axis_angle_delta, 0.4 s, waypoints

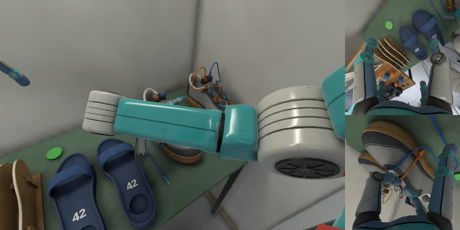R 419 -219 103, 18 -66 -73, 98 8 17, 13, tips 0 -13 111, 93 0 111, 0 13 111, -96 0 108. L 479 88 312, 0 0 -100, 0 -100 0, 126, tips 0 73 123, 73 0 123, 0 -73 123, -73 0 123. Base. Head -36 44. Camera 142 -48 462, 58 -42 -70, -59 -81 0

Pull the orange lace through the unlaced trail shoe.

right position: -0.1 -0.2 -1.6; rotation: -0.79 0.46 -0.40 5.0; thumb: 0.0 0.0 0.0; index: 0.3 0.0 -0.3; middle: 0.0 0.0 0.0; ring: 0.0 0.0 0.0
left position: 0.0 0.0 0.0
